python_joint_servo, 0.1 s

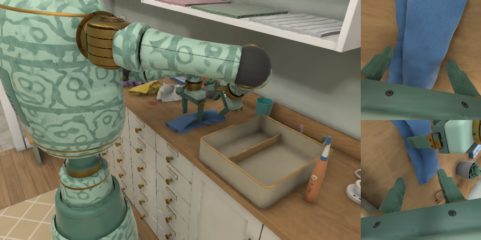R joints 91 52 -113 97 -69 38 -156, 491 -167 124, 15 64 -75, 16 73 66, 55. L joints 43 -12 -43 67 65 -128 91, 460 -46 38, -1 -2 -100, 1 100 -2, 90. Torso joints 388. Base. Camera -200 -851 600, 52 70 -49, 81 -58 3
right.servo_j([1.584, 0.904, -1.971, 1.692, -1.197, 0.665, -2.727])
right.gripper.move(0.055)
left.servo_j([0.757, -0.209, -0.757, 1.162, 1.140, -2.230, 1.590])
left.gripper.move(0.090)
torso.move(0.388)
base.move(0.000, 0.000, 0.000)

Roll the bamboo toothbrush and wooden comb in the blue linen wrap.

right.servo_j([1.568, 0.913, -1.957, 1.690, -1.180, 0.663, -2.746])
left.servo_j([0.755, -0.205, -0.761, 1.161, 1.131, -2.211, 1.580])
